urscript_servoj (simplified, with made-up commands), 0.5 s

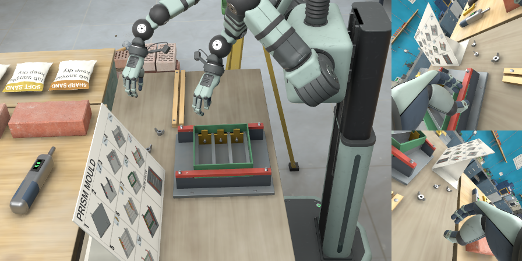R joints 116 10 40 68 8 -36 -70, 613 -22 113, 2 0 -100, 37 93 1, 26, tips 13 20 105, 20 59 105, 5 58 106, -8 34 56. L joints 141 -13 55 118 69 -27 83, 389 75 110, 0 -1 -100, -46 -89 1, 26, tips 13 -20 104, 20 -59 105, 5 -59 105, -8 -33 56. Torso joints 721. Base. Camera 296 1372 1065, 7 -78 -63, -100 -5 -5
right: servoj([2.0312, 0.1802, 0.6928, 1.1811, 0.1465, -0.6237, -1.2220])
right: rq_move(174)
right: set_thumb([0.013, 0.020, 0.105])
right: set_index([0.020, 0.059, 0.105])
right: set_middle([0.005, 0.058, 0.106])
right: set_ring([-0.008, 0.034, 0.056])
left: servoj([2.4553, -0.2218, 0.9662, 2.0605, 1.2042, -0.4686, 1.4513])
left: rq_move(172)
left: set_thumb([0.013, -0.020, 0.104])
left: set_index([0.020, -0.059, 0.105])
left: set_middle([0.005, -0.059, 0.105])
left: set_ring([-0.008, -0.033, 0.056])
set_torso([0.721])
set_base([0.000, 0.000, 0.0000])

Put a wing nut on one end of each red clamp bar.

right: servoj([2.0400, 0.1846, 0.6935, 1.1979, 0.1480, -0.6151, -1.2210])
right: rq_move(173)
right: set_ring([-0.008, 0.033, 0.055])
left: servoj([2.4596, -0.2202, 0.9732, 2.0701, 1.2057, -0.4693, 1.4605])
left: rq_move(170)
left: set_ring([-0.008, -0.033, 0.055])
set_base([0.050, 0.034, -0.1624])
